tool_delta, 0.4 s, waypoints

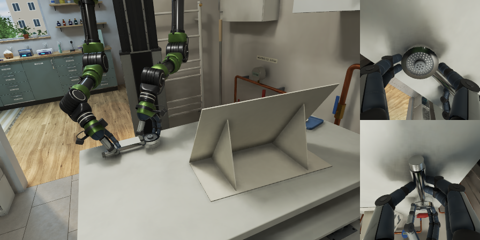R -286 457 740, 44 88 17, -37 0 93, 16, tips 0 -17 145, 12 17 146, -12 14 145. L -155 439 793, -1 100 1, -45 0 -89, 74, tips 0 47 145, 12 -44 147, -12 -44 147. Base. Camera 480, -3 43 90, 100 8 0

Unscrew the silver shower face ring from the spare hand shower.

R501500500500500500486t500512496i500487495m500492497 L500500501499500499516t500507500i500492500m500492500 B500500500
